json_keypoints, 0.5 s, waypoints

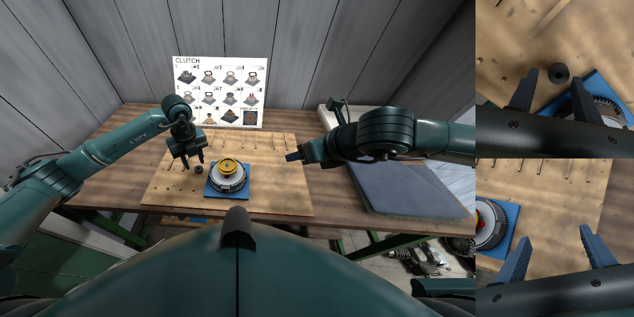R 407 -176 172, 54 21 -82, 35 -94 -1, 63. L 463 151 69, 1 0 -100, 51 -86 1, 42. Base. Head 0 49. Camera 107 0 496, 66 0 -75, 0 -100 0
{"right": {"points": [341.7, -201.2, 269.7, 392.2, -137.3, 172.2, 421.1, -215.4, 171.6]}, "left": {"points": [462.1, 151.9, 188.8, 478.5, 124.8, 69.0, 447.0, 178.2, 68.6]}, "base": [0.0, 0.0, 0.000], "head": [-0.002, 0.851]}

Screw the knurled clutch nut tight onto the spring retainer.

{"right": {"points": [342.1, -201.0, 269.6, 392.6, -137.3, 171.9, 421.5, -215.4, 171.5]}, "left": {"points": [462.2, 145.8, 186.6, 480.7, 120.2, 66.7, 444.5, 170.6, 66.4]}, "base": [-0.1, 0.0, 0.000], "head": [0.000, 0.851]}
